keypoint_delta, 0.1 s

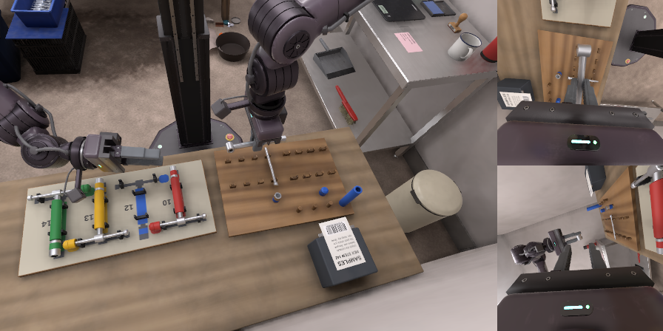R -140 524 295, 100 5 3, -6 98 21, 34. L 75 518 344, 1 100 0, -26 0 97, 11. Base. Camera 1522, 10 87 48, 99 -11 0

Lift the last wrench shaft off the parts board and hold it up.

R534507491487456535505457524 L480492495502499489495499510 B500500500
